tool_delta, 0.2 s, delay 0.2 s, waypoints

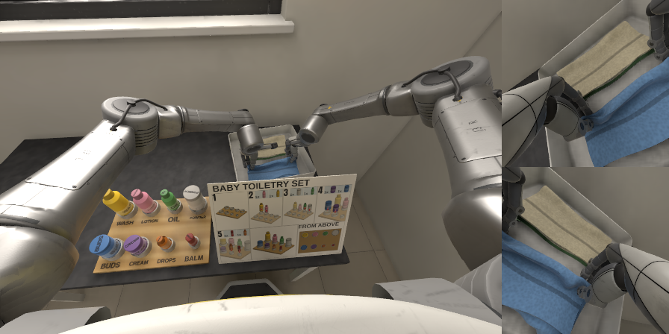R 186 653 548, 5 97 -22, -21 23 95, 3, tips 18 44 132, 25 63 135, 7 63 135, -11 59 131. L 3 654 509, 5 97 -22, 20 -23 -95, 5, tips 18 -44 133, 24 -64 134, 7 -65 135, -11 -60 131. Base. Head -4 52. Camera 690, 0 79 61, 100 0 0

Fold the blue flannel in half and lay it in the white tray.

R500494495500500500497t501513495i498492497m500496498r500500500 L500507494500500500495t501488496i499508497m500505498r500500500 B500500500 E502499
